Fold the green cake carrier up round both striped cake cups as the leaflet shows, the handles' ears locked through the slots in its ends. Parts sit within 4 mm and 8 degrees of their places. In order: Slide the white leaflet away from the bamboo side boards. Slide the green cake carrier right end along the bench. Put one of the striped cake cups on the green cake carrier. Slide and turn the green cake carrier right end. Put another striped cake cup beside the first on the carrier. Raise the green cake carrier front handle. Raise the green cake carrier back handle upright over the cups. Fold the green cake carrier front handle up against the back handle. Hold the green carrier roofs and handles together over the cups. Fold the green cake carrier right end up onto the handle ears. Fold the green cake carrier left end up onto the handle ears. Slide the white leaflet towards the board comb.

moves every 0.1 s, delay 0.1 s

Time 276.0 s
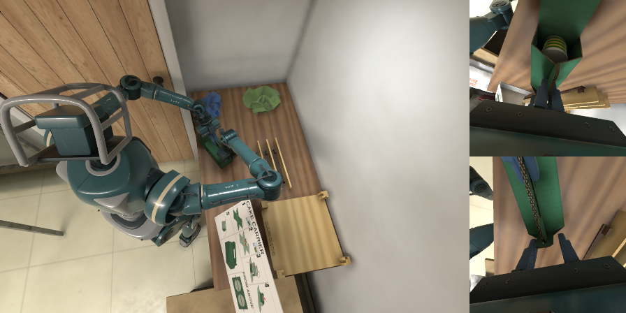C566 R503772368500600500578500563042e536688307 L488772388537581454578500562004e397704420

hold
hold
R499498501503500502504 L497493504503500502500
R497494504509500506500 L491481512509500507500
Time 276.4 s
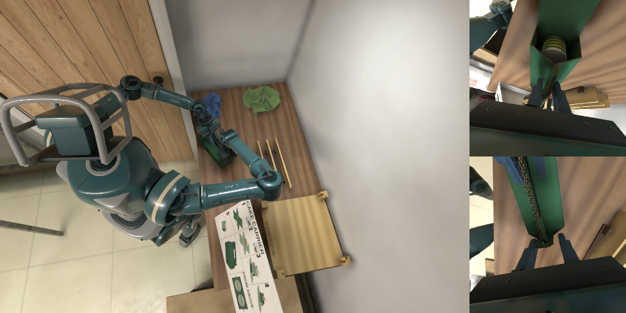C566 R503772368500600500578500563042e536688306 L488772389536581455578500562020e397703420

R495492507513500510500 L486476519514500510526
R494493508514500511500 L482481524516500511500
R493496509514500510500 L478490528515500512500
R492499512514500510500 L476498532515500512500
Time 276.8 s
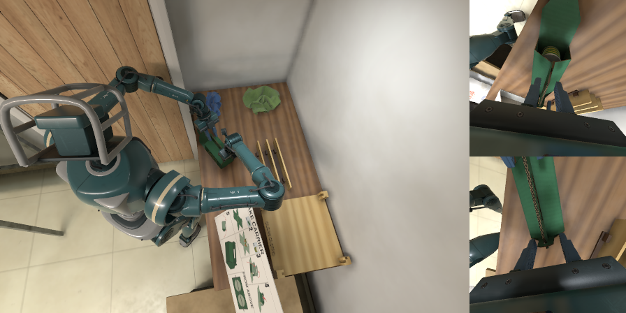C566 R501769370486598517578500563046e537690295 L481763397524593471578499563037e398688421

R491501513514500510468 L475503533515500512500
R490503513514500510500 L476506532515500511500
R490504513514500511500 L478514530513500510500
R490504514514500511500 L480528526509501507500
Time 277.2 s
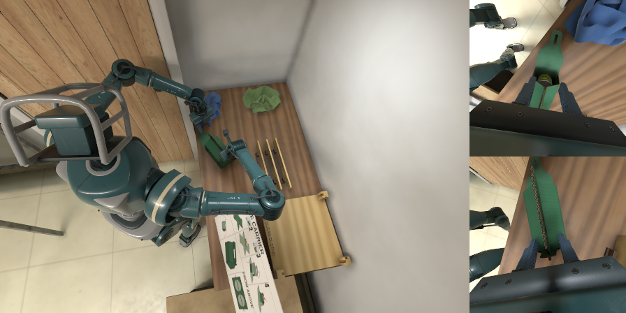C566 R496770376472589536578500563032e537694290 L471765410507599491578500563046e398682421

R493503511511500508473 L483540522506500505500e502516500
L486547519504500503500e504522499
L491539513503500502500
L495521506
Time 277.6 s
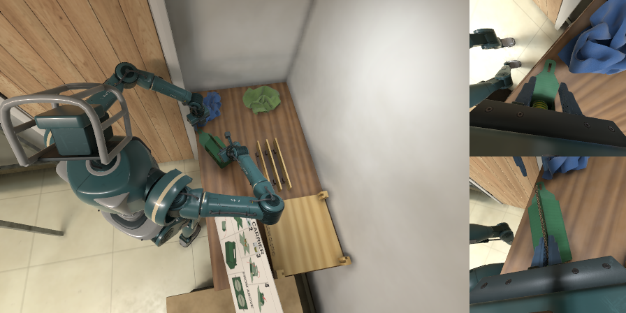C566 R494770379463581546578500563004e536696289 L463782418500600499578501563046e399690421

hold
hold
hold
L501513500
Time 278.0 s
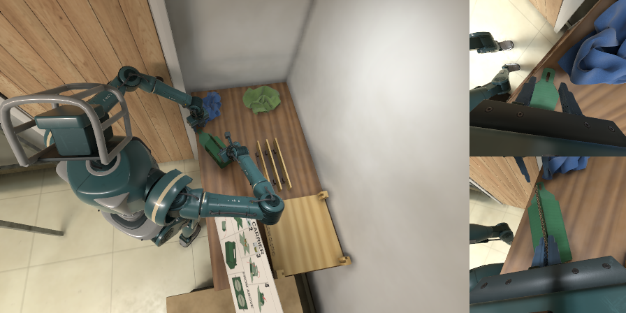C566 R494770379463581546578500563004e536696289 L463785419500600500578500563046e399691420

L501526499
L501528498
L501520499
L500510500
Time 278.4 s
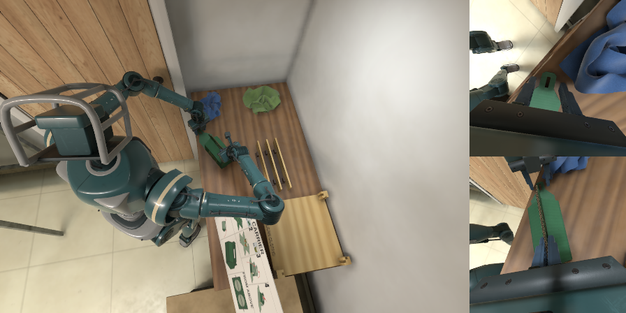C566 R494770379463581546578500563004e536696289 L463795419499600500578501563046e401698419

hold
L500502500
L500502500500500500479
hold
hold
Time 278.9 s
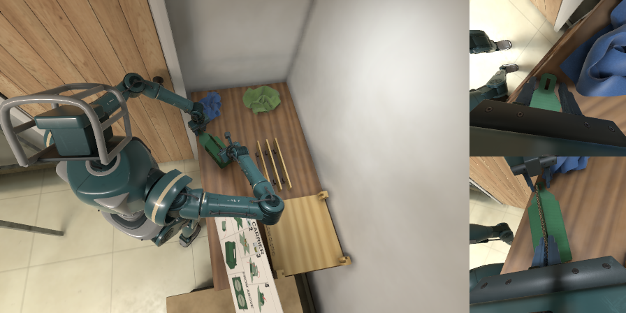C566 R494770379463581546578500563004e536696289 L464795419501600500578499563037e401698419

R499500500
L498500499
L498494498
L500485498499500501494
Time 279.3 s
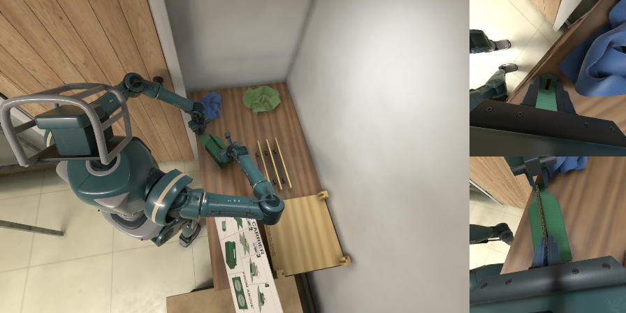C566 R494770379464581546578500563004e536696289 L463795419500600500578499563031e401698419

L503475496
L506470493
L509470488
L511471485
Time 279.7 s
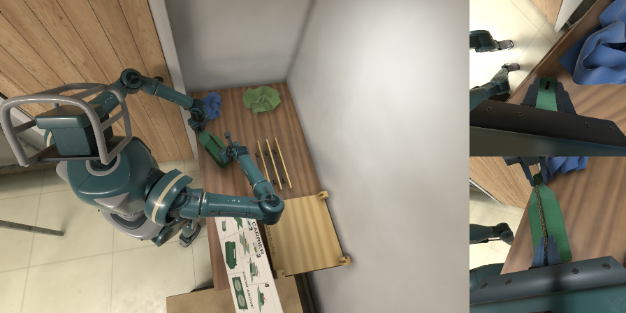C566 R494770379464581546578500563004e536696289 L465785417500600500578500563031e401691419

L514475482
L514480481
L515484481
L513489482
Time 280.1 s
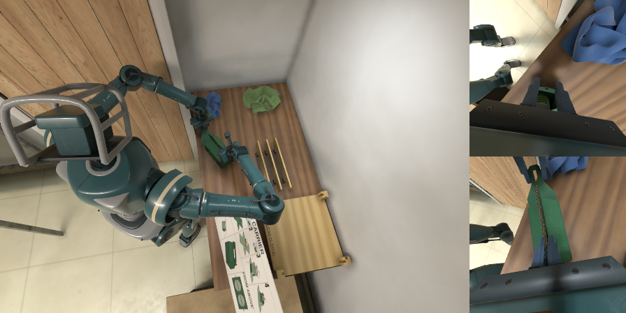C566 R494770379464581546578500563004e536696289 L471775410500600500578501563031e405686417

L512493484e512493490
L511495486e510495491
L510497488
L508498490500500499500
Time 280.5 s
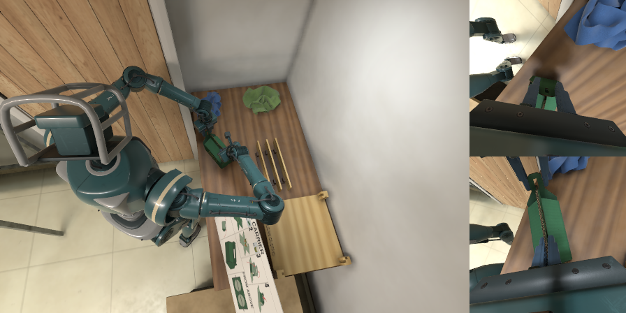C566 R494770379463581546578500563004e536696289 L476772403500600500578501563031e410685413

L505499493
L504499495
L503500496
L502500497
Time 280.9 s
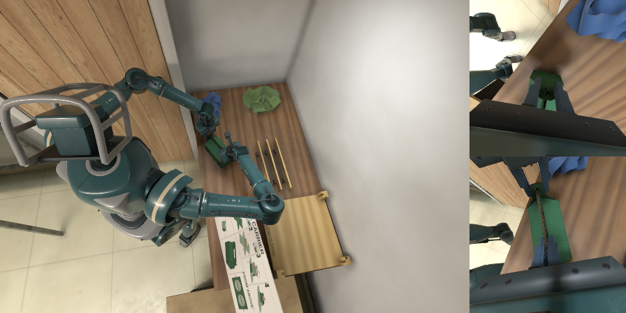C566 R494770379464581546578500563004e536696289 L478771401500600500578500563025e411685412

L502500498500500500500
hold
hold
R500500500500500500500 L500500500500500500500
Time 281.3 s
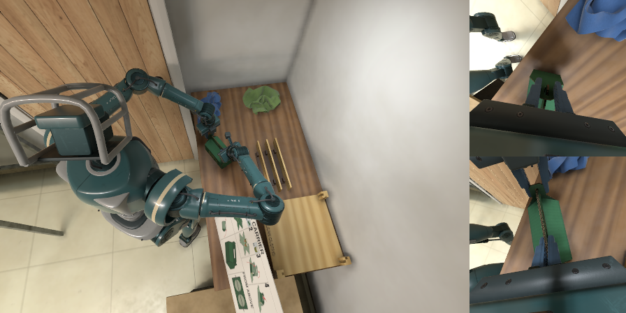C566 R494770379464581546578500563004e536696288 L478771401500600500578500563025e411685412

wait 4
L500500499
L500500498500499500500
hold
R500500500500500500516 L501500498500500500518
hold
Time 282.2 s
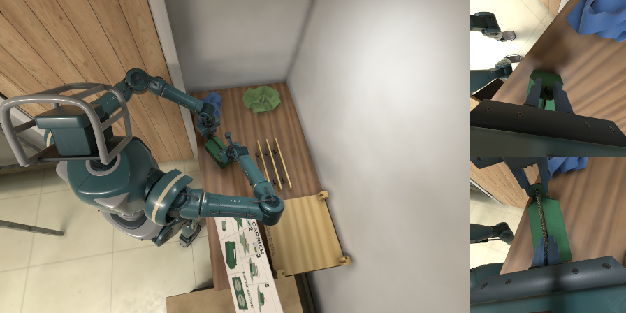C566 R494770379464581546578499563004e536696288 L478771400500600500577500563027e411685412

L500500498
hold
hold
hold
R500497500499500500526 L500497501500500500518
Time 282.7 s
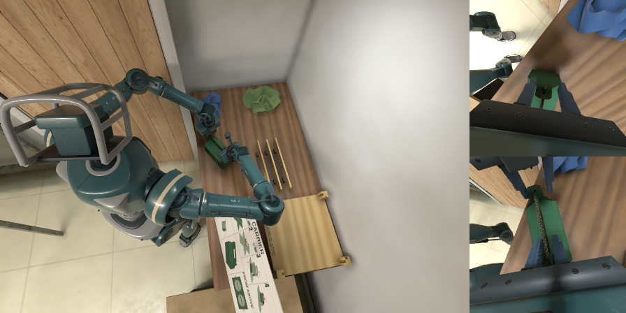C566 R494770379464581546578499563020e536696288 L478771400500600500578500563042e412685411

R501479496497500498500 L497483504
R502459490494500496500 L493468508
R505453479492502497500 L488461511499500499500
R509457470491503500500 L484462512497500498500
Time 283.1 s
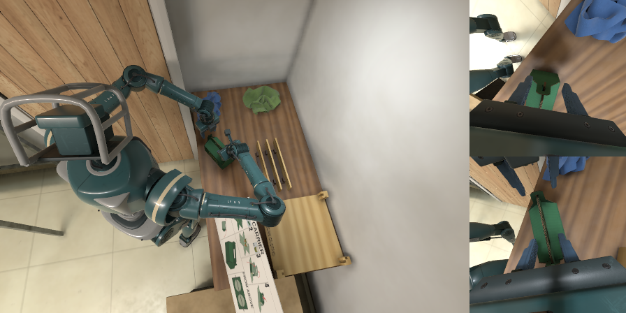C566 R495759376467585541578500562046e536691283 L476762402500600500578500563060e407678414

R512462464491504502500 L480466513496500498500
R514465461490504503500 L478470513496500497500
R514466459490504504500 L485482508497500498500
R514466459491504504500
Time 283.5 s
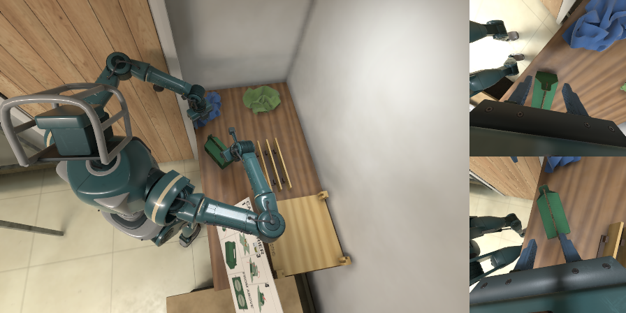C566 R501744361468589532582509557046e532689268 L468749407505600496578499563060e394671420

R514466458491504504500
R515467458490504504500
R515470457490504504500
R516474454491504504500
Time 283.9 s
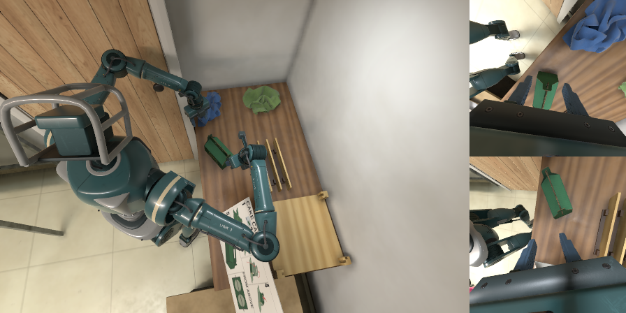C566 R508729343465591522584520550046e526690255 L467748407505600495578500563060e394671420

R518481450491503504500
R519488449492503505500e481511477
R518495449493503505500e480513477
R518499448493503505500e479512478
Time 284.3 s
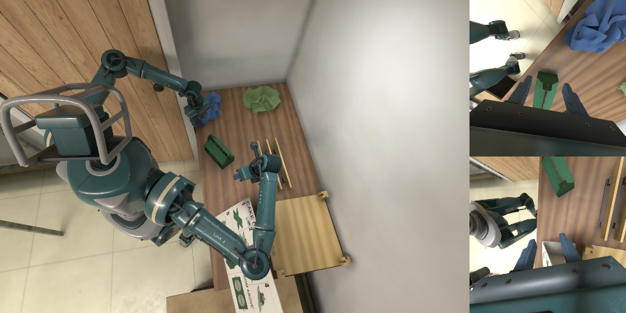C566 R516722323461591514585530542046e519694244 L467748407505600495578500563060e394671420

R519501446493503504500e477503477
R519501447493503504500e478493479
R519502447493503504500e479485481
R519501447493503504500e481480483
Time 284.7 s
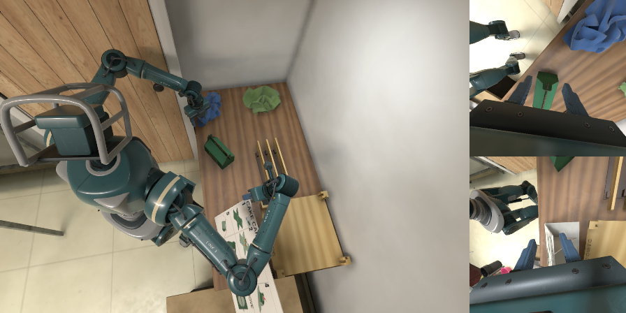C566 R524723302456590507585539535046e509693235 L467748407505600495578500563060e394671420

R519501447493503504500e481475487
R519501447493503504500e485470491
R519501447493503503500e488469495
R518500451493503503500e492470499
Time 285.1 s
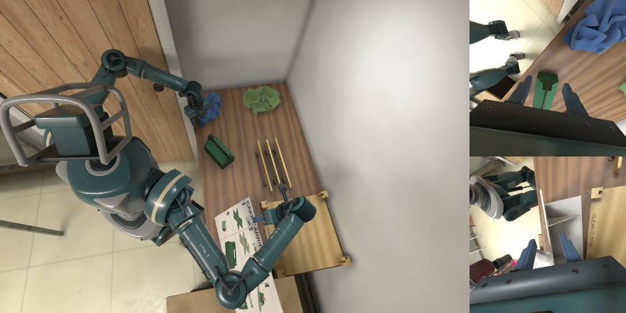C566 R533723280451587501584547527046e503681230 L467748407505600495578500563060e394671420

R511500469e497482501
R505500488e499492501
R501500498499500500500
hold
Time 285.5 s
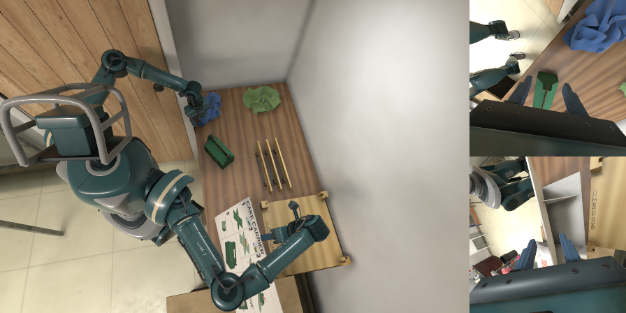C566 R538723269450586498584549523046e502676231 L467748407505600495578500563060e394671420

R499503500
R491514498e492491497
R483525496e486482496
R482527495e487479498
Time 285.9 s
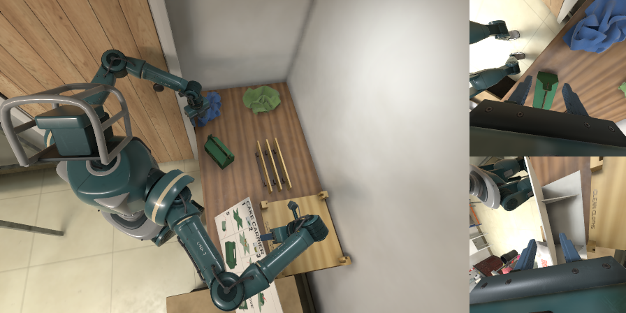C566 R535727269449586497584550522046e499673230 L468748407505600495578500563060e394671420

R487522497e492484500
R493512498
R498504499
hold
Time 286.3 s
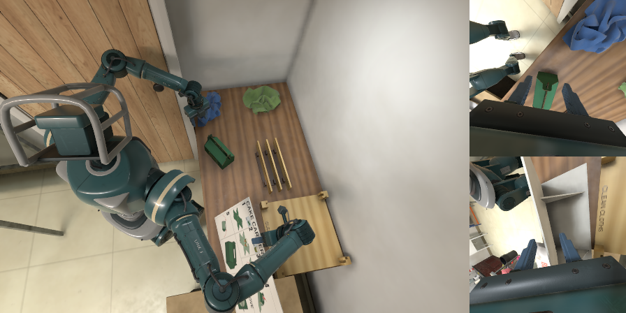C566 R530734267449586497584550522046e497669230 L468748407505600495578500563060e394671420

R500500500500500500466
hold
hold
hold
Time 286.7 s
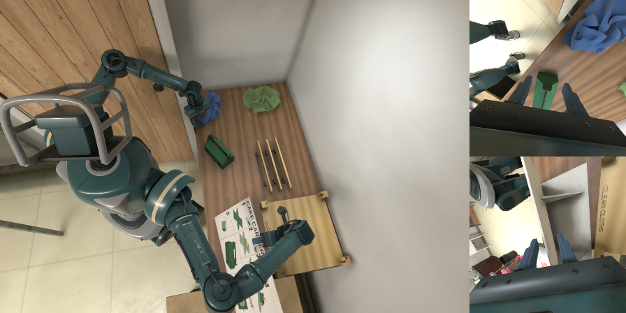C566 R530734267449586497584550522028e497669230 L467748407505600495578500563060e394671420

hold
hold
R500500500500500500488
hold
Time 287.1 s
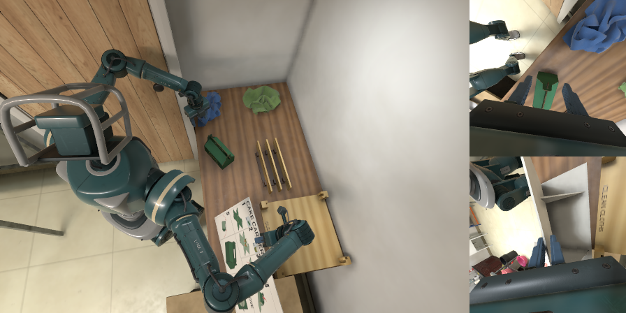C566 R530734267449586497584550522012e497669230 L467748407505600495578500563060e394671420

hold
R501500500
hold
hold
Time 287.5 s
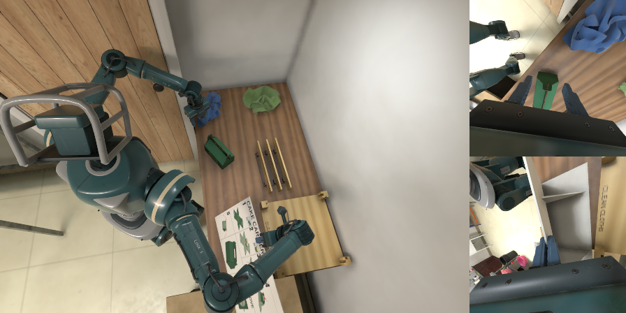C566 R531734267450586497584550522003e497669230 L467748407505600495578500563060e394671420

hold
R500499500
R500499501
R499499505
R497499511500500500500
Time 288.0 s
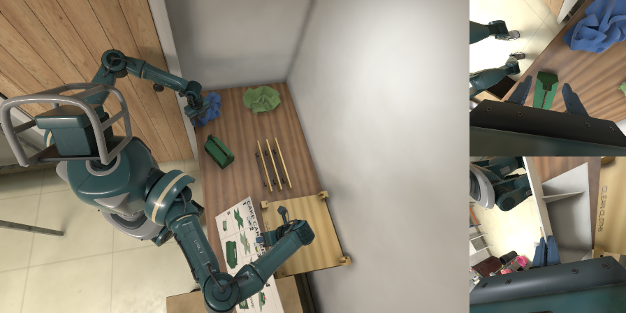C566 R530734268450586497584550522003e497669230 L468748407505600495578500563060e394671420

R495499520
R493499529
R492499539
R490500545
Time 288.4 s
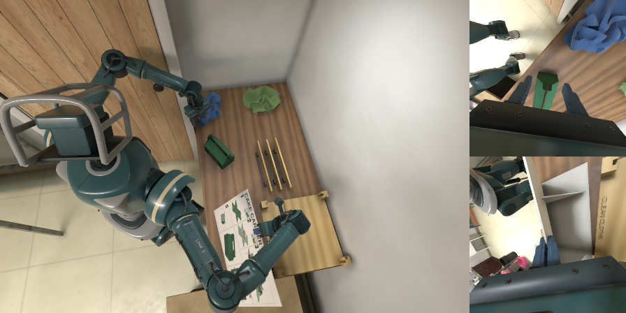C566 R527734280450587497584549522003e501670232 L467748407505600495578500563060e394671420

R489500550
R488500552
R488500551
R489500548
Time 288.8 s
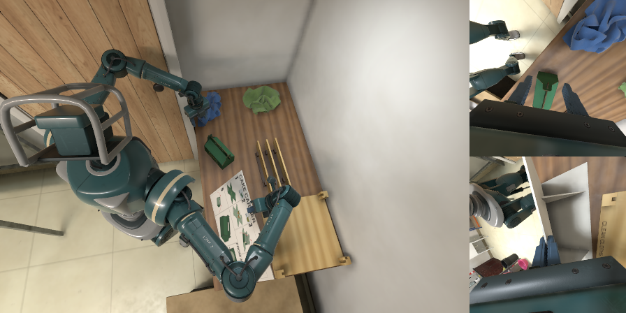C566 R522734300450586497584550522003e511674239 L468748407505600495578500563060e394671420

R491500542
R492500535
R494500524
R497501515
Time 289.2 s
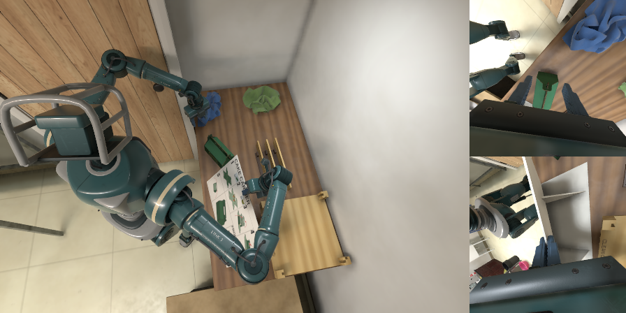C566 R518734315450586497584550522003e520680246 L468748407505600495578500563060e394671420

R499501507
R500501503500500500540
R500501500500500500540
R500501500500500500538
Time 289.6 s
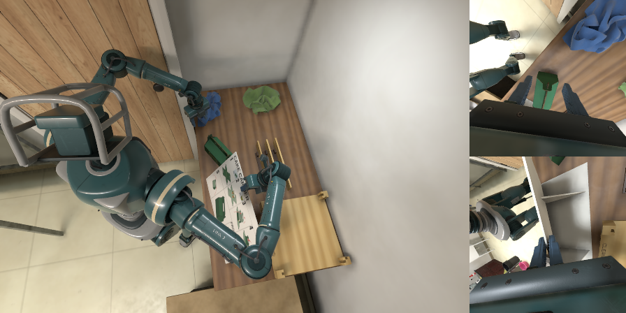C566 R517734317450586497584550522017e521681248 L468748407505600495578500563060e394671420

hold
hold
hold
hold
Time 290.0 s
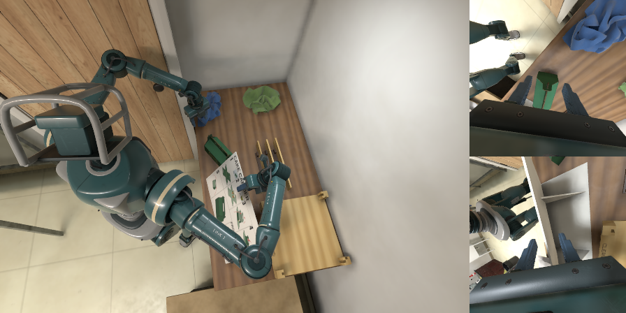C566 R517735317450586497584550522046e521681248 L467748407505600495578500563060e394671420

hold
R501497500
R508486501
R515474503
R518467505
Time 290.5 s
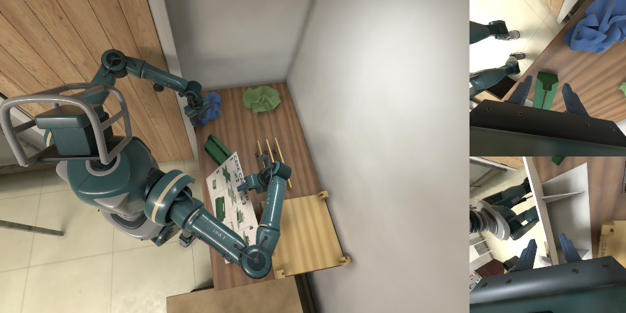C566 R519731317450587497584549522046e522682249 L467748407505600495578500563060e394671420

R517468505
R511480503
hold
hold
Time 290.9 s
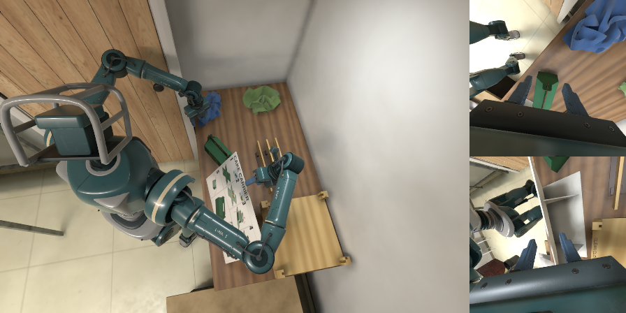C566 R525720319450586497584549522046e524685252 L467748407505600495578500563060e394671420

hold
R500500500
hold
hold
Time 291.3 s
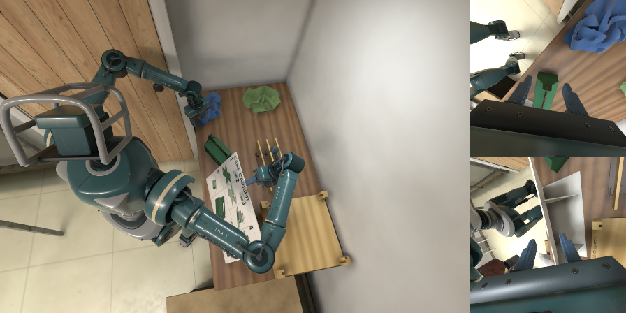C566 R525720319450586497584550522046e524685252 L467748407505600495578500563060e394671420

hold
hold
hold
hold
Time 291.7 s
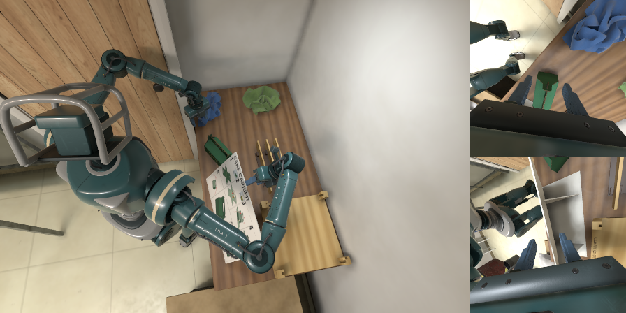C566 R525720319450586497584549522046e524685252 L467748407505600495578500563060e394671420

done
